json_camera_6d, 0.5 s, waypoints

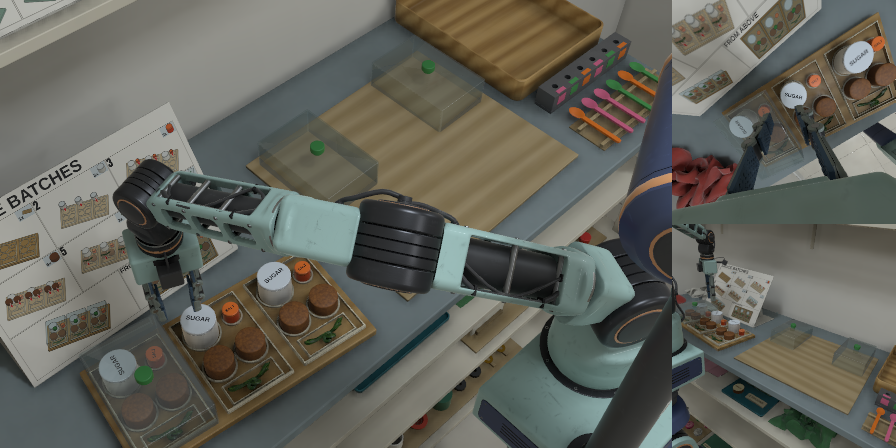R -243 121 1298, -2 57 82, 94 -26 21, 41. Base. Camera 1251, 0 -62 -79
{"arm": {"position": [-0.243, 0.121, 1.298], "rotation": [-0.335, -0.780, 0.528, 0.942, -0.264, 0.208], "gripper": 0.041}, "base": [0.000, 0.000, 0.000]}

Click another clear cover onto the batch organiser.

{"arm": {"position": [-0.154, -0.017, 1.398], "rotation": [-0.353, -0.760, 0.546, 0.936, -0.282, 0.212], "gripper": 0.041}, "base": [0.000, 0.000, 0.000]}
